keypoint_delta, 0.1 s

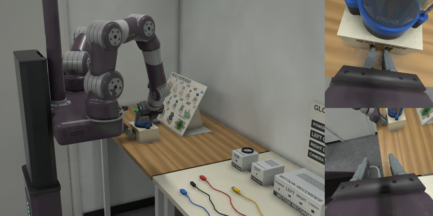R -76 566 1636, -29 72 63, 91 0 42, 56. L -163 783 1990, 63 72 29, 42 0 -91, 22. Base. Camera 803, 0 30 95, 100 0 0

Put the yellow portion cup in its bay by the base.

R500500500 L497500498499499501499499501
